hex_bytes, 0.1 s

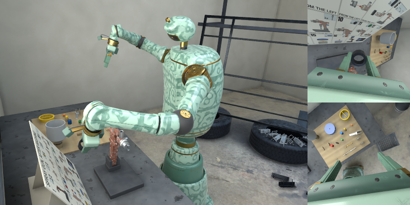R -289 354 1509, -34 94 -7, -19 0 98, 110. L -243 501 789, -38 81 45, -25 -56 79, 41. Base. Camera 708, 2 37 93, 100 -4 0

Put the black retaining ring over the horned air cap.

8008008008008008000007737B273D71F8217C2FD8800800800
